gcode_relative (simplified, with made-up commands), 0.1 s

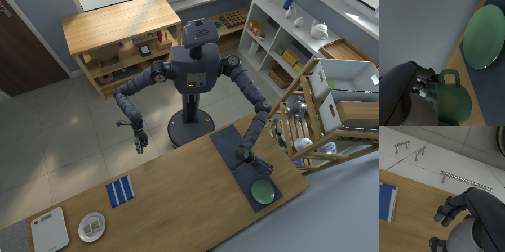R 495 -395 150, 94 0 -33, -33 0 -94, 24, tips 15 27 124, 24 66 125, 6 66 126, -10 40 66, -22 39 59. L 663 332 123, -26 56 -79, -85 -52 -9, 65, tips 17 -10 125, 21 -90 128, 3 -90 125, -13 -89 122, -28 -90 109. Base. Camera 887 -145 1201, -45 6 -89, 12 99 1

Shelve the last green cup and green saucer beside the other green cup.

T1 G91 G1 X0.0 Y0.0 Z0.0 A0.0 B0.0 C0.0 S24.3
T2 G91 G1 X-2.5 Y-4.8 Z14.6 A0.0 B0.0 C-4.0 S50.2
